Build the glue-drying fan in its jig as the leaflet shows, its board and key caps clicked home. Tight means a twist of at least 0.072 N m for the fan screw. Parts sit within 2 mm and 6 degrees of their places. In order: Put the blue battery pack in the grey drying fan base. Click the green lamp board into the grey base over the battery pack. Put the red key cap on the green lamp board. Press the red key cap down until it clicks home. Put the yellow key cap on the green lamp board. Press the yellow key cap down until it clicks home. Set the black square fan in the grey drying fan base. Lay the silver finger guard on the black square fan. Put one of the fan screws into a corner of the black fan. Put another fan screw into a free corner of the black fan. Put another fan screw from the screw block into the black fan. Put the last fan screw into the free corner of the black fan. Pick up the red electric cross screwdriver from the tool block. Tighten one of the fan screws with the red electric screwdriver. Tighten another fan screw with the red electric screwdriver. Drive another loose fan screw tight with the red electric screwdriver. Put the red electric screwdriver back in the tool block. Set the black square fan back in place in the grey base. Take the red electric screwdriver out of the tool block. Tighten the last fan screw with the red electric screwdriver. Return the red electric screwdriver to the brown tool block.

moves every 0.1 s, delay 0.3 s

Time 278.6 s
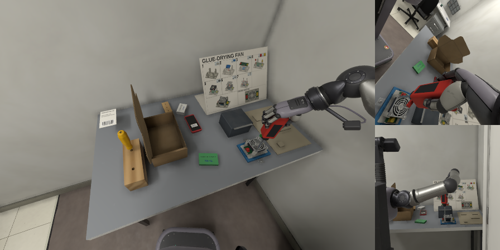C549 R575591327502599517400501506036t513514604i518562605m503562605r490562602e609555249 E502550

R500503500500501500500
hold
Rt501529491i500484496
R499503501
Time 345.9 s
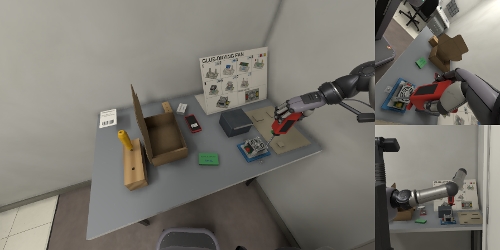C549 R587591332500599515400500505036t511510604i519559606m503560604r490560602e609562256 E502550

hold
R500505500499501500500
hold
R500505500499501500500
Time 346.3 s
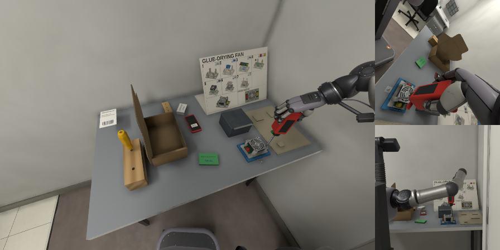C549 R587591332500599514400500506036t512511604i519559606m503560604r490560602e609562255 E502550

hold
R500504500499501500500
hold
R500504501500501500500
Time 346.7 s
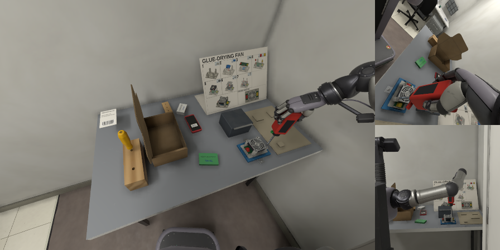C549 R587591332500599514400500507036t512511604i519559606m503560604r490560602e609562255 E502550

hold
R500504500500501500500
R500504500499501500500
hold
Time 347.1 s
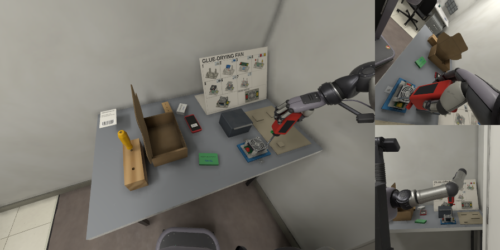C549 R587591332501599514400500507036t512511604i519559606m503560604r490560602e609562255 E502550

R500504500499501500500
Rt505531492i498481494
hold
R499504500500501500500
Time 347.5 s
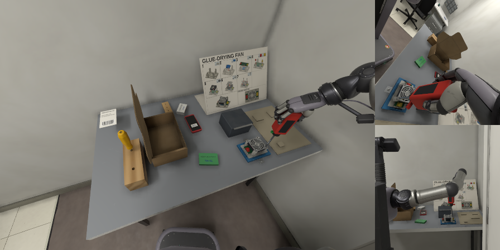C549 R587591332501599514400499508036t512511604i519559606m503560604r490560602e609562255 E502550

hold
hold
R500504501499501500500
hold
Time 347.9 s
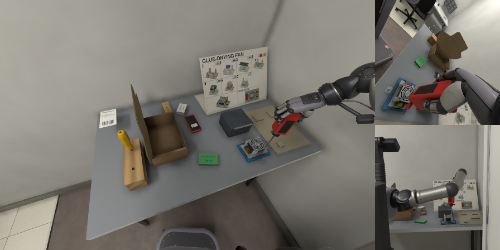C549 R587591332501599514400499509036t513511604i517559606m503560604r490560602e609562254 E502550

R500504501499502500500
R499499501500500500500
hold
R499499501t510532492i500484495r500496499
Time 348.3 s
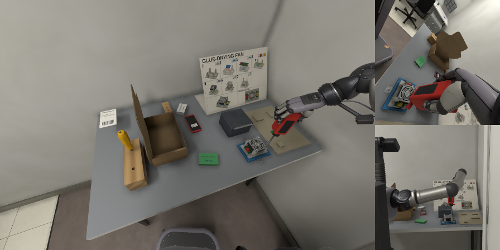C549 R587591332501599514400499509036t511510604i517559606m503560604r490560602e609562255 E502550

Rt513532492
Rt516533492i499487496r499495499
Rt518533492
R499499500
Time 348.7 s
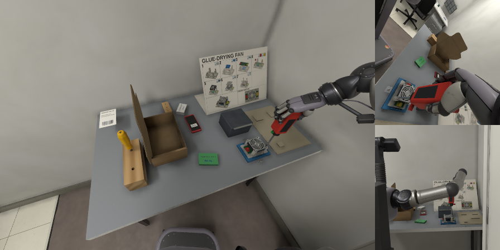C549 R587591331500599514400499508036t504509604i518556605m504560604r490563602e609562255 E502550

R499498500500502499500t519533492
R500498500500496499500
R500498500500488499500t520534491
R501498500500481499500
R501498500500479499500
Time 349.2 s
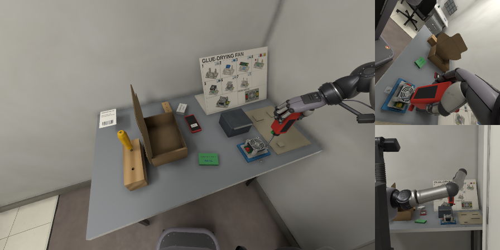C549 R587591331500599514400499507036t505509604i518556605m504560604r490563602e609562255 E502550

R501498500500484500500t515533491i498483495
hold
Rt509531492i499481494r500497500
hold
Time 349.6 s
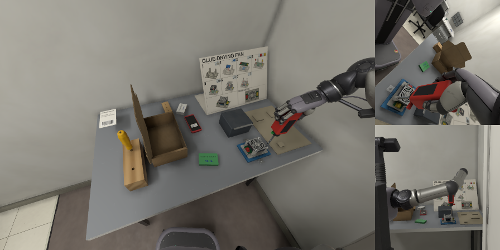C549 R587591331497599513401499484036t515511604i518559606m504560605r489561602e606559261 E502550

Rt506530492r500497500
hold
R499498499500499500500
R499498499500494500500t505530492i499480494r500496499
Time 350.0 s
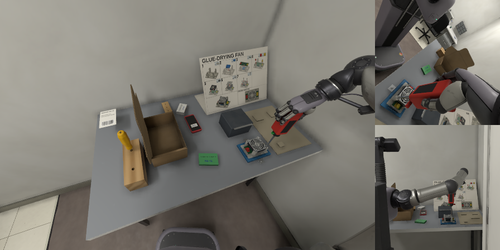C549 R588591331496599513402499479036t516511605i518560606m504560605r489560602e606559261 E502550

R499499499500488500500
R500498500500484500500
R500498500500484500500t502530492
R500498500500489500500
R499498499t498530492i500479493
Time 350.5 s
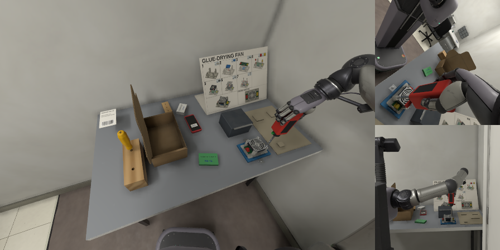C549 R588591331495599513405499468036t519511605i517560606m503559604r489557602e604558264 E502550

Rt497530492
R499498498500499499500
Rt496530492r501498500
hold
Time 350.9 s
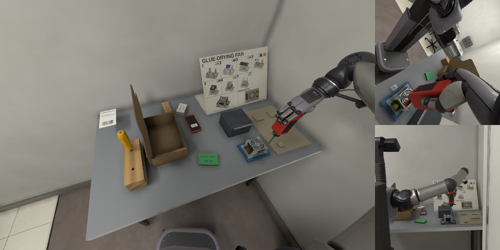C549 R588591331493599512409499459036t519511605i518560606m503559604r489557602e603558267 E502550

R498498499500499500500
R499498499500495500500
R500498500500490500500t497530492
R500498500500490500500
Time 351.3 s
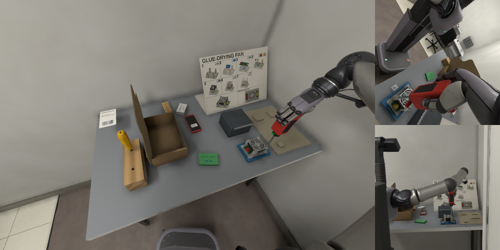C549 R588591331494599512409499458036t516511605i518560606m503559605r489558602e603557267 E502550

hold
hold
hold
R499498498500499499500t496530492
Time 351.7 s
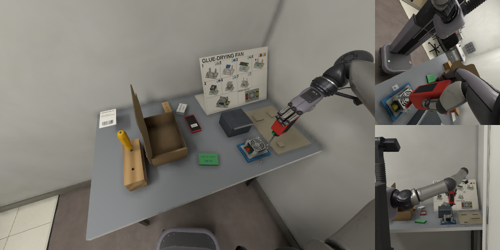C549 R588591332492599511413499450036t516511605i518560606m503559605r490558602e601557269 E502550

hold
hold
R498498499501502500500t494530492
R498498499501506500500
R498498499501508500500
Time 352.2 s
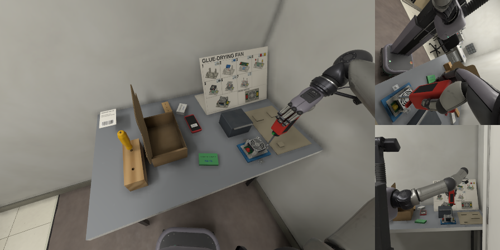C549 R588591331493599511414499449036t516511605i518560606m503559605r490558602e601557269 E502550

R498498499500509500500
R498498499
hold
Ri499481494r501495499
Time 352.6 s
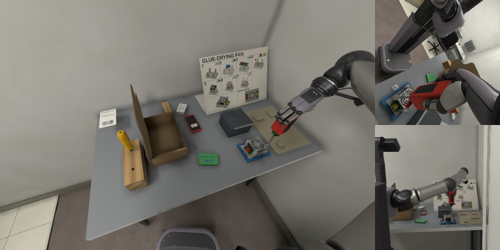C549 R588591332493599512410499455036t513511605i518559606m503559605r489559602e602557267 E502550

hold
hold
R499497499
R499496499
R499495499
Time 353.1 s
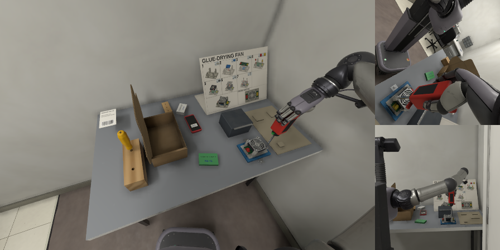C549 R588591331493599512409499459036t511511605i517559606m503560605r490560603e603557267 E502550

R499493499
R498493498
R498493498
hold
R499496499t501530492m501492497
hold
